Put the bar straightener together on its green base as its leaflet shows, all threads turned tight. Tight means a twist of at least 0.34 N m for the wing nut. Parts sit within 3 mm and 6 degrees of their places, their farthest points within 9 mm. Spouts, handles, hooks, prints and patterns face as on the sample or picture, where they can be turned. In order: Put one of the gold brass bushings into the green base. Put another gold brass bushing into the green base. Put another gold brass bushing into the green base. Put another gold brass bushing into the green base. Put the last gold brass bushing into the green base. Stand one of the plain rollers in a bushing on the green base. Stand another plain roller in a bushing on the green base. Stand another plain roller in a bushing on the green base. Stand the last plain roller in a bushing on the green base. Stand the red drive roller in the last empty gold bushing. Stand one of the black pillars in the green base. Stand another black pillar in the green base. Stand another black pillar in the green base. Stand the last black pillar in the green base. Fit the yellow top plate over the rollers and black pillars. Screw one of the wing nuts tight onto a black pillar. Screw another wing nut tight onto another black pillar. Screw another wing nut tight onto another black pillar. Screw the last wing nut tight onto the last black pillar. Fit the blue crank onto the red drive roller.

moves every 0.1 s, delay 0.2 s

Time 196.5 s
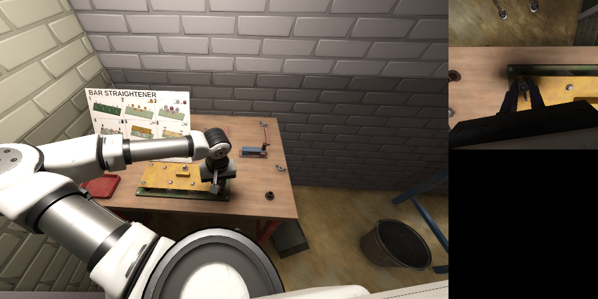C549 R495639325500600500400500494022e417557285

R500500501500557500500
R500500501500553500539
R500500501500535500500
hold
hold
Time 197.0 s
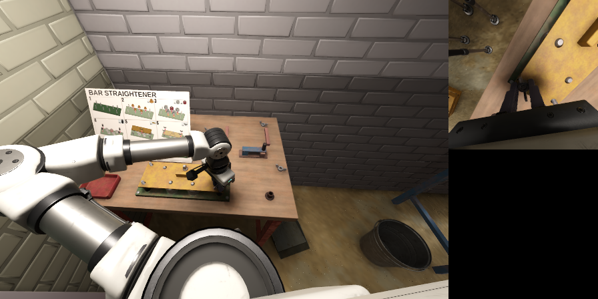C549 R495639325500600500440500580022e417558285

hold
hold
hold
hold
hold
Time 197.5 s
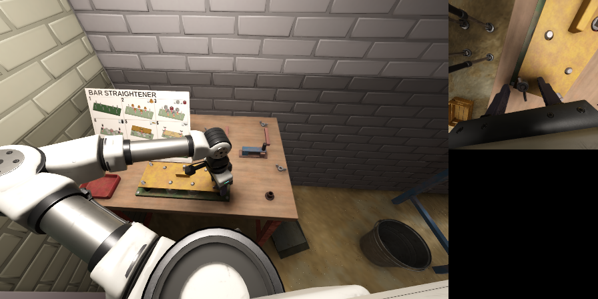C549 R495639325500600500451500587061e417558285

hold
R500500499500478500500
R500500500500456500500
R500500500500444500500
R500500500500443500500
R500500500500443500500e499501499
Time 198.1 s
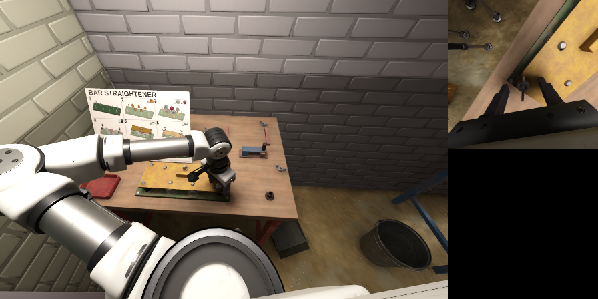C549 R495639325500600500415500553061e417558285

R500500500500443500500
R500500500500443500500
R500500500500443500500
R500500500500443500500
R500500500500443500500
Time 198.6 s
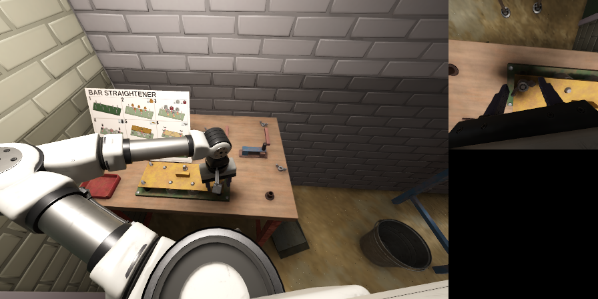C549 R495639325500600500406500466061e417557285

R500500500500443500500
R500500500500443500500
R500500500500443500500
R500500500500443500500
R500500500500443500500
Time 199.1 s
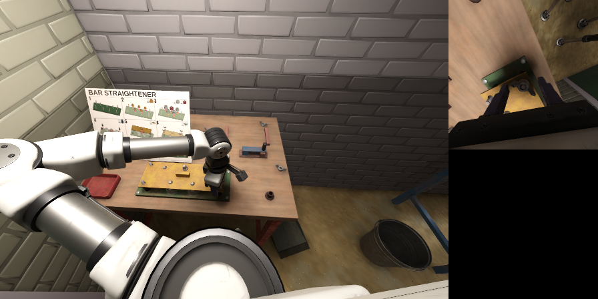C549 R495639325500600500488500401061e418555285

R500500500500443500500e500500500
R500500500500443500500
R500500500500443500500
R500500500500443500500
R500500500500443500500
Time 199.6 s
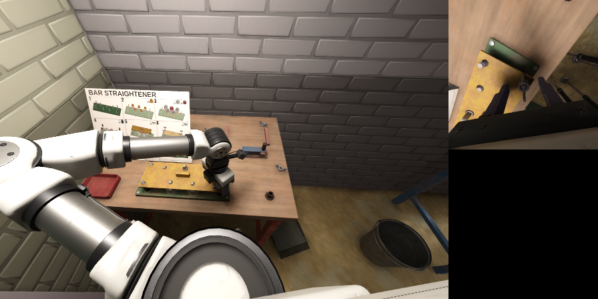C549 R495639325500600500570500429061e418554285

R500500500500443500500
R500500500500443500500
R500500500500443500500
R500500500500444500500
R500500500500444500500
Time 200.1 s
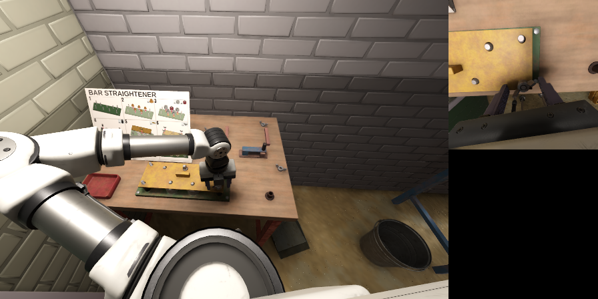C549 R495639325500600500598500521061e419551285

R500500499500443500500e501498500
R500500499500443500500
R500500500500443500500
R500500501499443500500
R500500501499446500500
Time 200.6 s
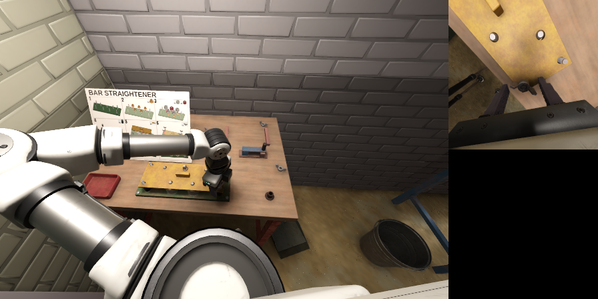C549 R495639325500600500535500594061e420549285

R500500500500465500500
R500500499500486500500
hold
R500500500500500500460
R500500500500500500460
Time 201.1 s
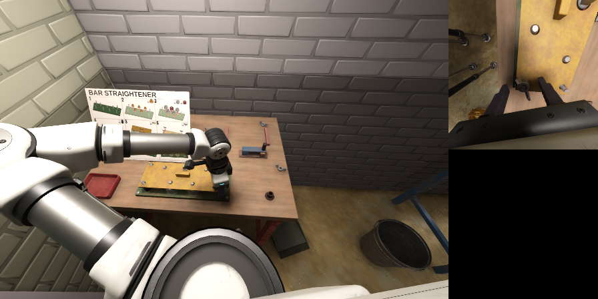C549 R495639325500600500475500597061e421547285

R500500500500500500460
R500500500500500500460
R500500500500500500460
R500500500500500500472
hold
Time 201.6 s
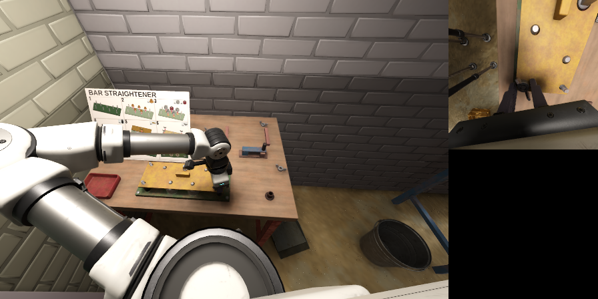C549 R495639325500600500475500597022e421547285

hold
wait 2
R500500500500523500500
R500500500500545500500
R500500500500556500500
R500500500500557500500
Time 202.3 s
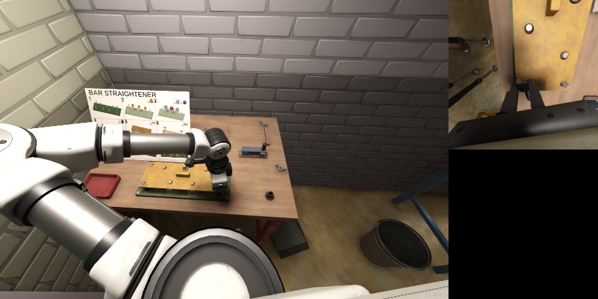C549 R495639325500600500504500600021e420548285

R500500500500557500500
R500500500500557500500
R500500500500557500500
R500500500500557500500
R500500500500557500500
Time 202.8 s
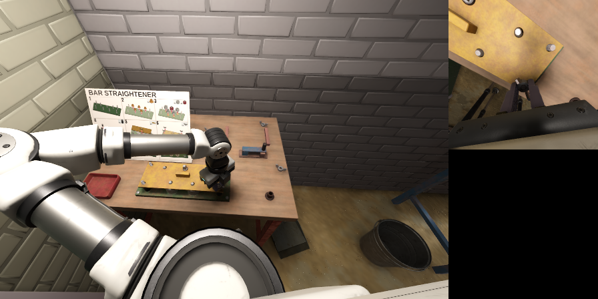C549 R495639325500600500581500559021e420550285

R500500500500557500500
R500500500500557499500
R500500500500557499500
R499500500500557500500
R499500500500558499500e498507498
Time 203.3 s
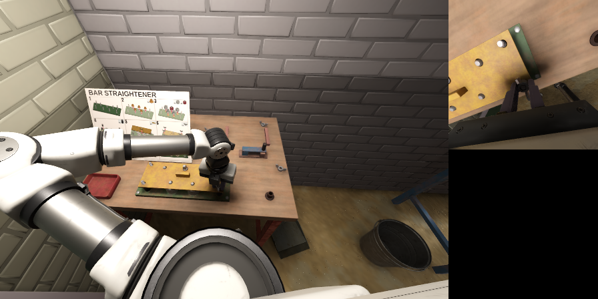C549 R495639325500600500593500464021e419552285

R499500500500557499500
R499500500500557500500
R499500500500557500500
R499500500500557500500
R499500500500557500500
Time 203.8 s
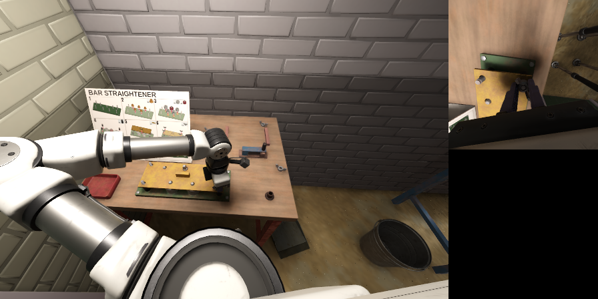C549 R495639325500600500509500400021e418555285

R499500500500557500500
R499500500500557500500
R499500500500557500500
R499500501500557500500
R499500501500557500500
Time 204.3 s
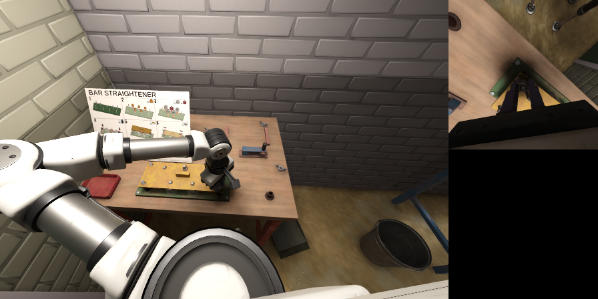C549 R495639325500600500421500439021e418556285

R499500501500557500500e498506499
R499500501500557500500
R500500501500557500500
R500500501500557500500
R500500501500557500500
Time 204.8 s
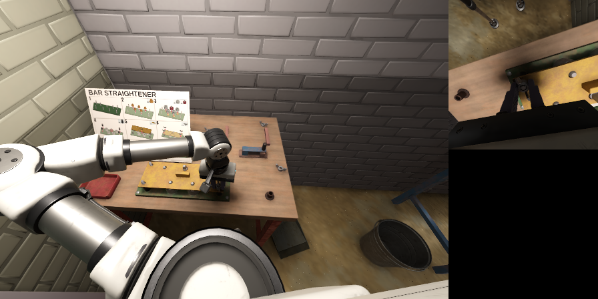C549 R495639325500600500403500524021e417558285

R500500501500554500539e498508500
R500500501500535500500
R500500500500514500500
hold
R500500500
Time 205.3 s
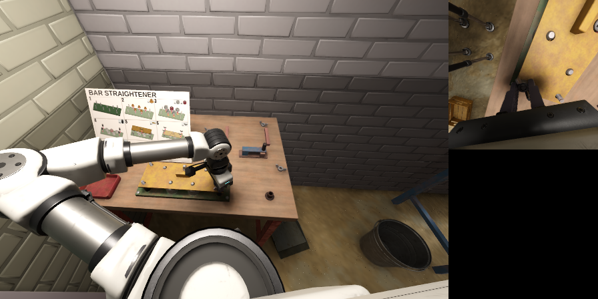C549 R495640325500600500451500587026e417560285

hold
hold
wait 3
R500500500500478500500
R500500500500456500500
R500500500500444500500e500502500
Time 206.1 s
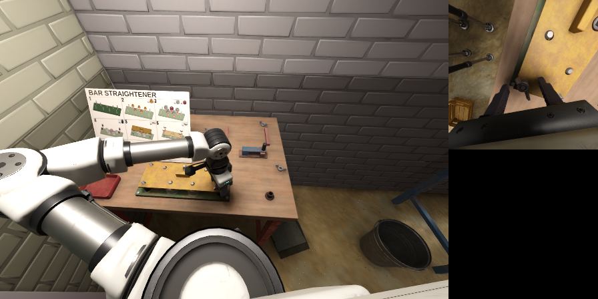C549 R495640325500600500451500587060e417560285

R500500500500443500500
R500500500500443500500
R500500500500443500500
R500500500500443500500
R500500500500443500500
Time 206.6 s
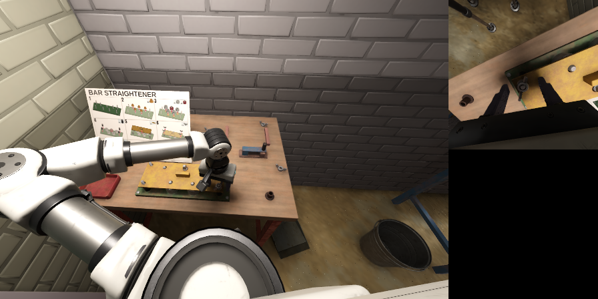C549 R495639325500600500401500517060e417560285

R500500500500443500500
R500500500500443500500
R500500500500443500500
R500500500500443500500e498503499
R500500500500443500500
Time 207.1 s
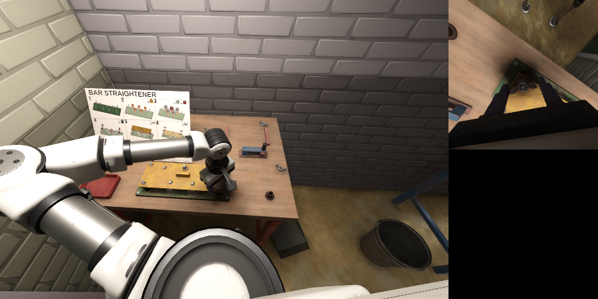C549 R495639325500600500433500426060e417558285

R500500500500443500500
R500500500500443500500
R500500500500443500500
R500500500500444500500
R500500500500444500500
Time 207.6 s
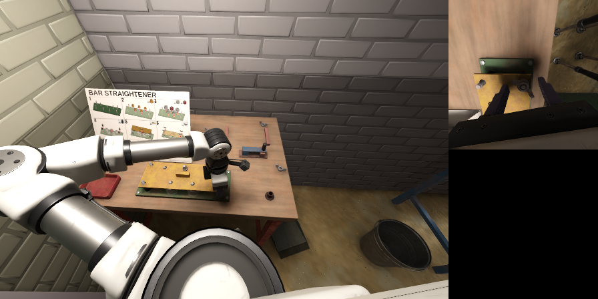C549 R495640325500600500527500404060e417559285

R500500500500443500500
R500500500500443500500
R500500500500443500500
R500500500500443500500
R500500500500443500500
